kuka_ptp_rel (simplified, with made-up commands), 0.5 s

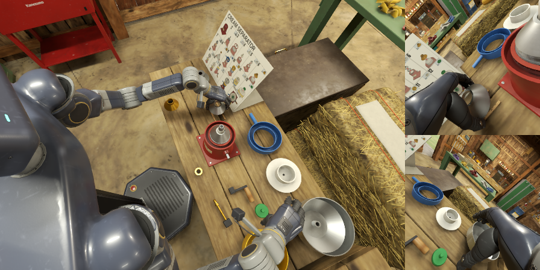R joints 97 41 -59 118 55 -79 -7, 423 -400 216, 25 0 -97, 97 0 25, 96, tips 15 -12 123, 21 106 124, 4 106 125, -13 107 122, -28 104 102. L joints 27 43 -55 83 36 -70 0, 574 84 90, 1 -1 -100, -85 52 -1, 77, tips 14 0 124, 24 -93 125, 6 -93 125, -10 -42 58, -22 -41 53. Torso joints 536. Base. Camera 229 -263 864, 23 32 -92, 80 -60 -1

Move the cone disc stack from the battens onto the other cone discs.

R: PTP_REL {A1 -0.03, A2 0.05, A3 0.03, A4 0.01, A5 0.02, A6 -0.02, A7 0.05}
L: PTP_REL {A1 -7.04, A2 10.13, A3 3.20, A4 9.60, A5 4.01, A6 -14.82, A7 11.03}
L: GRIP(62.7)
